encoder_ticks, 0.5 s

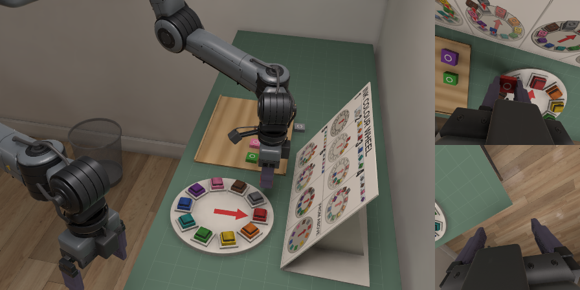R joints -14 -1 2 112 -1 -97 -2, 349 -259 957, 0 0 -100, 0 -100 0, 94. L joints 10 9 -6 74 -55 -78 83, 445 219 871, 0 0 -100, 41 -91 0, 31. Torso joints 643. Base. Camera 790 -589 1641, -41 68 -61, 85 53 2
1886,2040,2076,3319,2039,939,2028,94,2162,2147,1981,2887,1426,1156,2991,31,643,0,0,2048

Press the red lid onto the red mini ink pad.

1886,2039,2076,3320,2039,938,2028,94,2248,2117,1834,2778,1516,1201,3000,20,643,0,0,2048
